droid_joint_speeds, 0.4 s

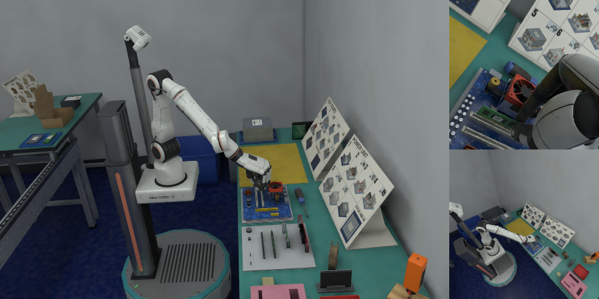R joints 42 2 123 44 36 -89, 520 -266 67, 9 -2 -100, 99 -6 9, 0, tips 21 57 176, 23 76 177, 9 64 89, -14 61 79, -31 60 72. Torso joints 429. Base. Camera 492 -1769 1048, -7 89 -46, 100 3 -9

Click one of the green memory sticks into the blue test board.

[-0.01, 0.04, 0.00, 0.02, -0.04, 0.07, 1.00, 0.000, 0.000, 0.000, 0.000, 0.000, 0.000, 0.000, 0.000, 0.000, 0.000, 0.000, 0.000, 0.000, 0.000, 0.000, 0.000, 0.000, 0.000, 0.000]
